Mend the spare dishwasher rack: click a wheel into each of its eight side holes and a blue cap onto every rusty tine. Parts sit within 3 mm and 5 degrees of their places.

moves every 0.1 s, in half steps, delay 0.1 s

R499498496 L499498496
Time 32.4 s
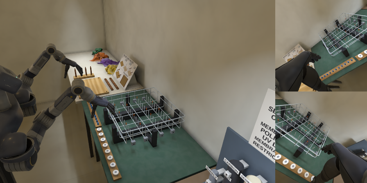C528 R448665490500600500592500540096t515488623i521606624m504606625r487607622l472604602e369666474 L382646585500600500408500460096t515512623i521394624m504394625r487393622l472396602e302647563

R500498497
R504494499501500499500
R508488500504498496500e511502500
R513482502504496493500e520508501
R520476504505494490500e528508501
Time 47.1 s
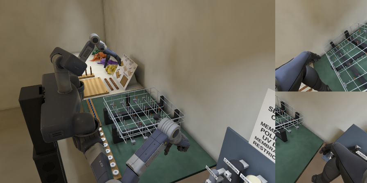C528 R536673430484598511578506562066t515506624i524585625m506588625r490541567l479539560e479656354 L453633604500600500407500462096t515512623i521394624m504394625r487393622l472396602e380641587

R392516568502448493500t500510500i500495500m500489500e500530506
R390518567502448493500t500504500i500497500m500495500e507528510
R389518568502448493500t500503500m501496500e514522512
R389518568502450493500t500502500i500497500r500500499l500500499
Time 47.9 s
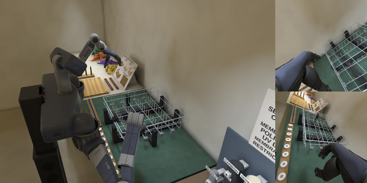C528 R492682459491600502517499598038t515521624i523574625m506574625r490540565l479539559e487665361 L453634604500600500407500462096t515512623i521394624m504394625r487393622l472396602e380641587

R392530566502456493500e572492575
R394536566503458494500e575492589
R402544562502462496500
R409558558502464496500
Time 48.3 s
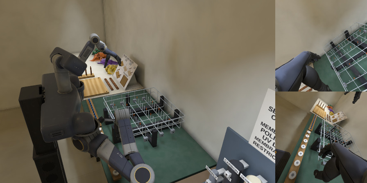C528 R469689473495600500484499599046t515516624i524577625m506577625r490540566l478539559e503662377 L453634604500600500408500462096t515512623i521394624m504394625r487393622l472396602e380641587

R423570553502468496500
R441580542502474496500
R456586532503480497500
R472586523503486497500e492544529
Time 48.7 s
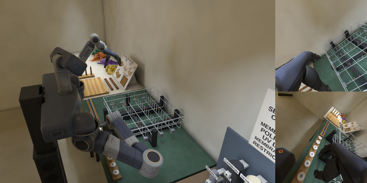C528 R453705484499600499462500592046t515516624i524577625m506577625r490540566l478539559e512667399 L453634604500600500408500462096t515512623i521394624m504394625r487393622l472396602e380641587

R485582516501490499500e490536512
R494576511501492499500
R498568507501496499500
R501556501501498499500
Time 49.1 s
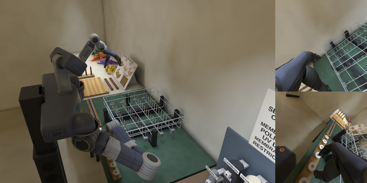C528 R450723488500600500455500589046t515516624i524577625m506577625r490540566l478539559e510676404 L453634604500600500408500462096t515512623i521394624m504394625r487393622l472396602e380641587

R501540499
R501518499 L499498496
R501504499500500500500
hold
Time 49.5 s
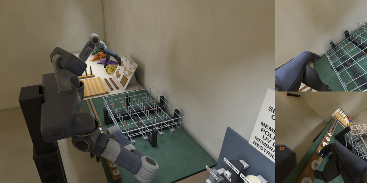C528 R450730489500600500454500589046t515516624i524577625m506577625r490540566l478539559e508680402 L453634604500600500408500462096t515512623i521394624m504394625r487393622l472396602e380641587

hold
hold
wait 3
R500510494
R500522494t500505500i500496500m500496500
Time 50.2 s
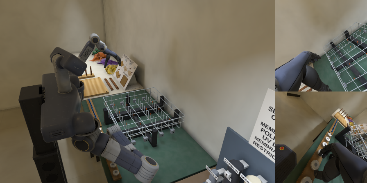C528 R451731489500600500454500589046t515516624i524577625m506577625r490540566l478539559e508680402 L453634604500600500408500462096t515512623i521394624m504394625r487393622l472396602e380641587

R499526496i500495500m500495500
R500524497t500505500i500495500m500495500
R500520497t500504500i500495500m500495500
R499514499t500503500i500495500m500495500
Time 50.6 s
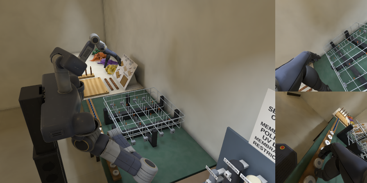C528 R451736488500600500454500589036t515521624i524572625m506572625r490540566l478539559e507681401 L453634604500600500408500462096t515512623i521394624m504394625r487393622l472396602e380641587

R499508499t500503500i500495500m500495500
R500502497t500504500i500495500m500495500
Rt500502500i500499500m500499500
Rt500508498i499497499m500497498r500500498l501501499
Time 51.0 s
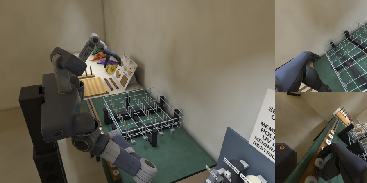C528 R451738488500600500454500589030t515523625i524568626m506568626r490540566l478539559e506682401 L453634604500600500408500462096t515512623i521394624m504394625r487393622l472396602e380641587

Rt501514496i499495498m500494497r500500497l501500497
R500496497t501515496i499493498m500493497l501501497
R504480493497508508500t501515496i499492498m500492497r500500497
R512462483494518517500t501514497m500492498r500500497l501501498
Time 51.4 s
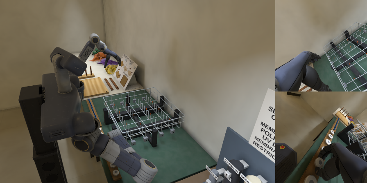C528 R451737488499600500455500589028t516525624i524568625m506568625r490540563l479540557e506682400 L453634604500600500408500462096t515512623i521394624m504394625r487393622l472396602e380641587

R528456460489530527500l500500498
R545458439487538536500r500500497l500500498
R555468427486542541500
R558480421483542540500r500501497l500501498
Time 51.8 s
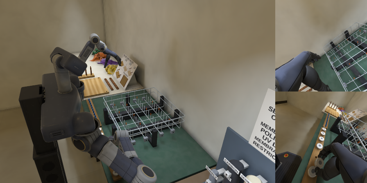C528 R459727476472596494482501598028t516524624i524567625m507567625r490540560l479540554e501673378 L453634604500600500408500462096t515512623i521394624m504394625r487393622l472396602e380641587

R558488430484544542500
R554492444484544542500e439484431
R549498459484542542500t501515496r500501498l500501498e458490458
R548500472483542540500
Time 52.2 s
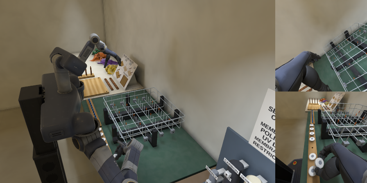C528 R470725463442581499514511598028t516524624i524567625m507567625r490541557l478541552e487668362 L453634604500600500408500462096t515512623i521394624m504394625r487393622l472396602e380641587

R543502482483544540500
R540502487486544541500r500501499
R537504493486542541500
R534506498483542540500
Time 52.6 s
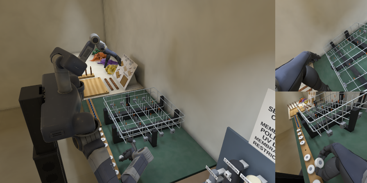C528 R478724461423562512536528589028t516524624i524567625m507567625r490542556l478542551e483670360 L453634604500600500408500462096t515512623i521394624m504394625r487393622l472396602e380641587

R532506503483544540500e501500501
R532506505485544539500e501498501
R531508510485542539500e504498502
R527508511486542541500
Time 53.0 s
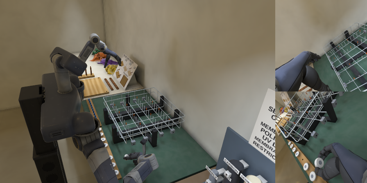C528 R486725463414539534551552569028t516524624i524567625m507567625r490543556l478542551e483670359 L453634604500600500407500462096t515512623i521394624m504394625r487393622l472396602e380641587

R528508512485544539500
R526506514485544539500
R522506515486544541500
R521506516484544542500e513490505
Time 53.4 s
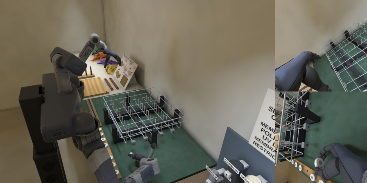C528 R492726467421518559550574545028t516524624i524567625m507567625r490543556l478542551e483671360 L453634604500600500408500462096t515512623i521394624m504394625r487393622l472396602e380641587

R521506519483544540500
R519506523485542539500
R513506529485542539500
R509504533486542538500
